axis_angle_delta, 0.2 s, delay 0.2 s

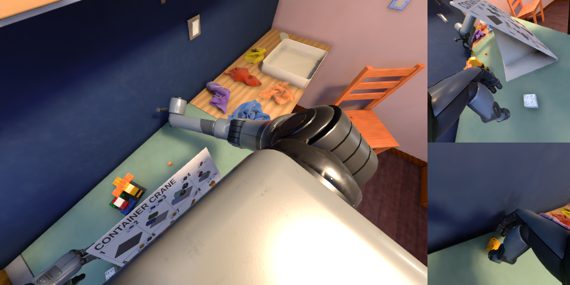R 694 -277 36, 12 14 -98, 78 -62 1, 44, tips 17 16 124, 26 77 125, 6 77 125, -13 40 66. L 304 323 94, 0 0 -100, -34 94 0, 50, tips 17 -14 124, 27 -80 125, 6 -80 125, -13 -40 66. Base. Camera 100 -45 737, 38 -34 -86, -66 -75 0

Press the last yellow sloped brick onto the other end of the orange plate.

right position: 0.0 0.0 -1.6; rotation: -0.06 -0.15 0.99 3.3; gripper: 2.9; thumb: 0.0 0.8 0.0; index: 0.0 -0.8 0.0; middle: 0.0 -1.0 0.0; ring: 0.0 0.0 0.0
left position: 0.0 0.0 0.0; gripper: 5.0; thumb: 0.0 0.0 0.0; index: 0.0 0.0 0.0; middle: 0.0 0.0 0.0; ring: 0.0 0.0 0.0
base: 0.0 0.0 0.0
